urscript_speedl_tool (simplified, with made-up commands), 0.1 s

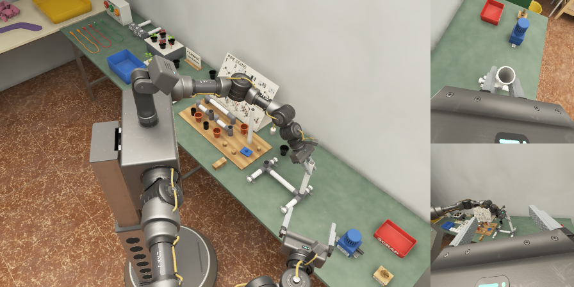R 261 884 473, 37 11 92, 92 7 -38, 110. L 425 1289 938, 50 74 -46, -68 0 -73, 25. Base. Camera 2294, 0 76 65, 100 0 0

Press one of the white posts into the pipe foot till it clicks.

right: speedl(in_tool([0.000, 0.000, 0.000, 0.00, 0.00, 0.00]), a=5)
right: rq_move(0)
left: speedl(in_tool([0.000, 0.000, 0.000, 0.00, 0.00, 0.00]), a=5)
left: rq_move(158)
set_base([0.000, 0.000, 0.00])
